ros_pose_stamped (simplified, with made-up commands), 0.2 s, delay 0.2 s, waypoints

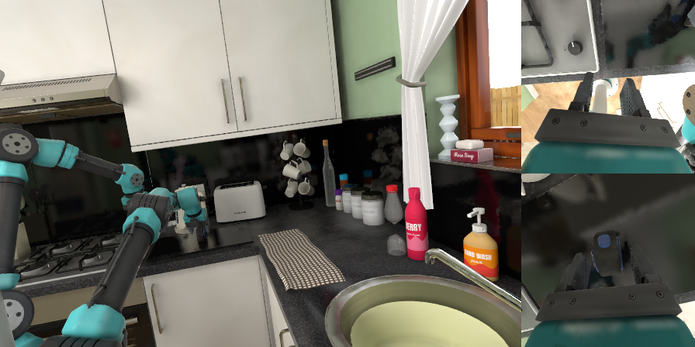R 777 281 67, 39 26 -88, 55 -84 0, 66. L 559 378 184, 14 8 -99, 50 -86 0, 44. Camera -161 -808 488, 79 59 -14, 58 -80 -13
right_pose: {position: {x: 0.7769, y: 0.2807, z: 0.0671}, orientation: {x: -0.930, y: -0.276, z: -0.232, w: 0.070}}
right_gripper: {position: 0.0658}
left_pose: {position: {x: 0.5588, y: 0.3781, z: 0.1837}, orientation: {x: -0.962, y: -0.259, z: -0.079, w: 0.022}}
left_gripper: {position: 0.0440}

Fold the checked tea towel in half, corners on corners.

right_pose: {position: {x: 0.7551, y: 0.2456, z: 0.1389}, orientation: {x: -0.930, y: -0.277, z: -0.232, w: 0.070}}
left_pose: {position: {x: 0.5600, y: 0.3761, z: 0.1837}, orientation: {x: -0.962, y: -0.259, z: -0.079, w: 0.022}}
